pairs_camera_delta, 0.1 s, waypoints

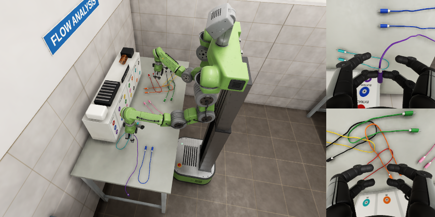R -40 -290 1697, 0 63 78, -32 73 -60, 26, tips 18 -21 130, 18 21 130, -18 21 130, -18 -21 130. L -216 187 1301, -4 62 78, -16 77 -62, 52, tips 18 38 133, 18 -30 147, -18 -11 129, -18 10 129. Base. Camera 1284, 0 -63 -78

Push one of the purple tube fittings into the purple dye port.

R: position x=+1 y=+0 z=-1 rotation rx=+0.4 ry=-0.2 rz=-0.2 grip=+1 thumb thumb_x=+0 thumb_y=+0 thumb_z=+0 index index_x=+0 index_y=+0 index_z=+0 middle middle_x=+0 middle_y=+0 middle_z=+0 ring ring_x=+0 ring_y=+0 ring_z=+0 | L: position x=-26 y=+2 z=+87 rotation rx=-0.4 ry=-3.3 rz=+2.9 grip=+1 thumb thumb_x=+0 thumb_y=+0 thumb_z=+0 index index_x=+0 index_y=+0 index_z=+0 middle middle_x=+0 middle_y=+35 middle_z=-33 ring ring_x=+0 ring_y=-35 ring_z=-33 | base forward=+0 left=+0 turn_left=+0.0
